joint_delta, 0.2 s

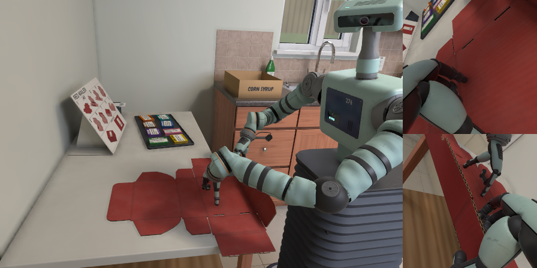R joints 15 52 -29 132 55 -66 33, 395 -155 831, 13 11 -98, 74 65 17, 29, tips 13 11 90, 13 68 91, 5 36 63. L joints 57 23 -43 72 90 -75 -14, 545 9 810, 1 -1 -100, -24 97 -1, 64, tips 12 13 102, 13 -89 104, 5 -36 62. Torso joints 229. Base. Camera 748 828 1359, -18 -91 -36, -98 18 5

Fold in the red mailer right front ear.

R503500500498503499500499t500500499i500500501m500500500 L493495497488493507491485t502492502i500516504m500500500 B500500500
